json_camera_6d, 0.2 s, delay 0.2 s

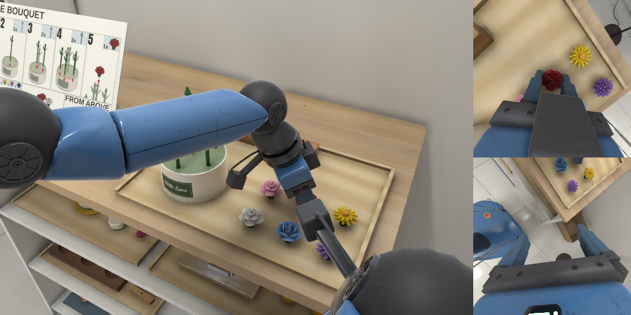R 112 171 411, 7 38 92, 79 -59 19, 94. L 125 76 707, 40 66 63, 19 61 -77, 40. Base. Camera 1375, -1 -78 -62
{"right": {"position": [0.112, 0.171, 0.411], "rotation": [-0.613, -0.711, 0.345, 0.787, -0.588, 0.185], "gripper": 0.094}, "left": {"position": [0.125, 0.076, 0.707], "rotation": [0.895, -0.429, -0.123, 0.189, 0.613, -0.767], "gripper": 0.040}, "base": [0.000, 0.000, 0.000]}

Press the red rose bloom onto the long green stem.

{"right": {"position": [0.113, 0.171, 0.412], "rotation": [-0.612, -0.711, 0.345, 0.787, -0.588, 0.186], "gripper": 0.094}, "left": {"position": [0.124, 0.064, 0.698], "rotation": [0.896, -0.427, -0.120, 0.189, 0.611, -0.769], "gripper": 0.001}, "base": [0.000, 0.000, 0.000]}
